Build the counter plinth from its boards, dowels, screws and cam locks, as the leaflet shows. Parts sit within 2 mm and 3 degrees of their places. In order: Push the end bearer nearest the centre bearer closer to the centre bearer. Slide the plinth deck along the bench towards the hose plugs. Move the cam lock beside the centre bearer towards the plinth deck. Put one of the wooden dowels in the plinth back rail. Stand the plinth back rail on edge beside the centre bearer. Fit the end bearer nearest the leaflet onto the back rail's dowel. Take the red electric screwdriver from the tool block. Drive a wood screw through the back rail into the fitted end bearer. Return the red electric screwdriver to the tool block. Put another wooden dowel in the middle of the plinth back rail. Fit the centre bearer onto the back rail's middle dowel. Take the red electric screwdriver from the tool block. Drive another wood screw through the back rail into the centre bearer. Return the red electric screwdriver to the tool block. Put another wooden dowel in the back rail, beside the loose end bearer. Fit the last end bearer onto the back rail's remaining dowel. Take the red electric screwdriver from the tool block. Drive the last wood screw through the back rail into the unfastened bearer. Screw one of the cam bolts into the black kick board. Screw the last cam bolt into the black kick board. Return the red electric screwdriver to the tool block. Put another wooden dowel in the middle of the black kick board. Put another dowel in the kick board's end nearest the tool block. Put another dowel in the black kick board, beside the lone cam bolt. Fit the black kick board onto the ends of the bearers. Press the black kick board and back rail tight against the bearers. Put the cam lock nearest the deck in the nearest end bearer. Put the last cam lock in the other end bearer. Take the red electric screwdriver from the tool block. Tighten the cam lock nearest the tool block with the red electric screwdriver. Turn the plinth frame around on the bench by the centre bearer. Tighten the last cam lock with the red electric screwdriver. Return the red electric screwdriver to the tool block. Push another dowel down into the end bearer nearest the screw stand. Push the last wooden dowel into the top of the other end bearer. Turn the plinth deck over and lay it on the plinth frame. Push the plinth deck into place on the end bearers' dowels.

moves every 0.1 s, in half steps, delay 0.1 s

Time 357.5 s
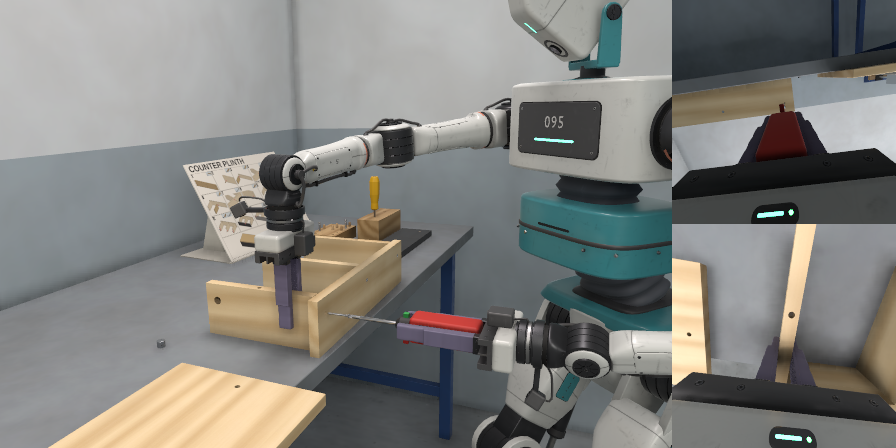C512 R478596479500600500542499591018e528522533 L524588457409500542458501409041e652572397

L490500504
L491500506
L494498503
hold
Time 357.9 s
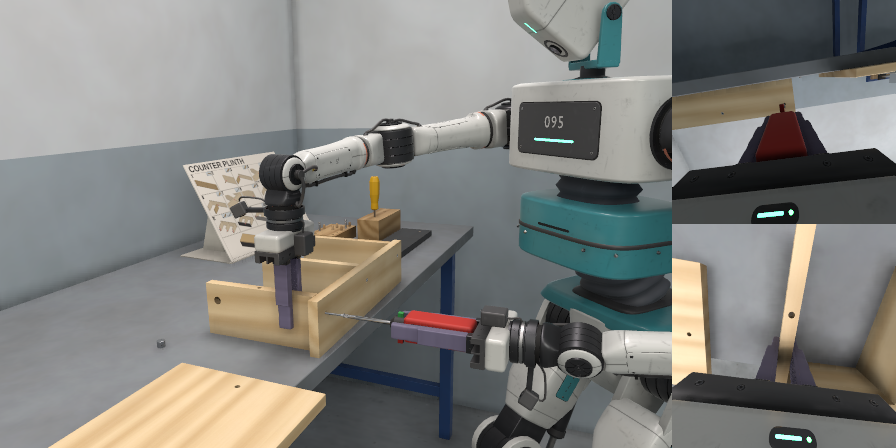C512 R478596479500600500542499591018e528522533 L522589458409501542458500409041e649573397

hold
L500500500
hold
hold
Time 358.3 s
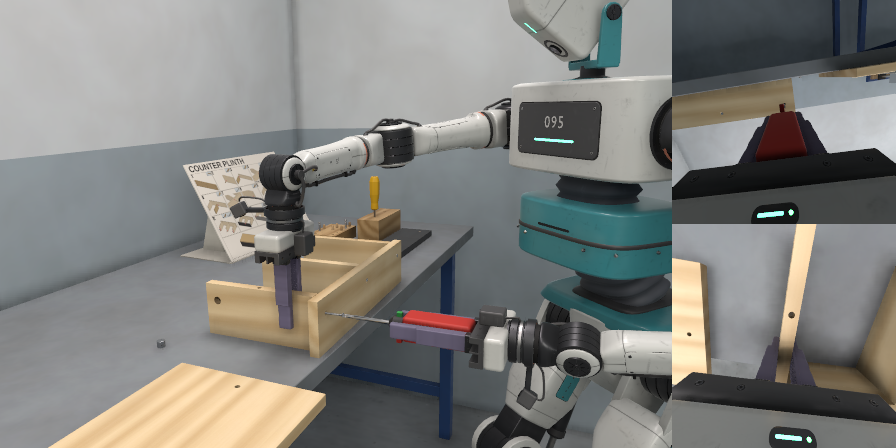C512 R478596479500600500542499591018e528522533 L522588459409501542458500409041e649573397

L494498503
R500500500 L489500506
L486500506
L489500506
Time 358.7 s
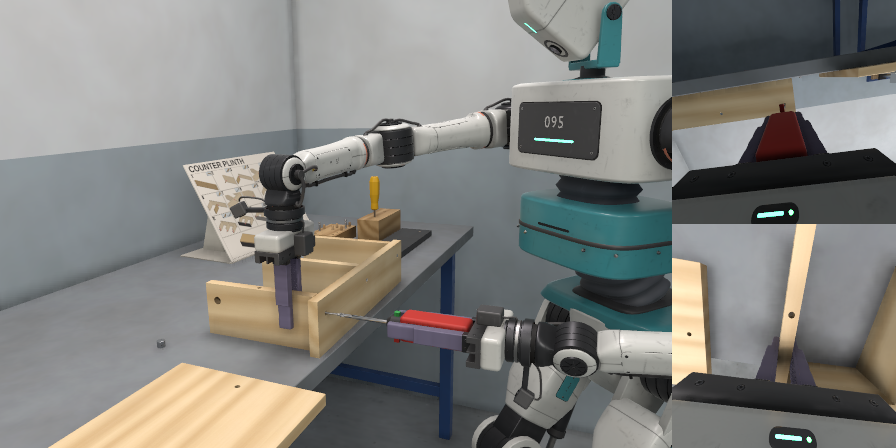C512 R478596479500600500542500591018e528522534 L520589459409501542458500409041e647574399

R503500497 L490498504
R507500496 L492498503
R511500494 L493498504
R514500492 L490498504
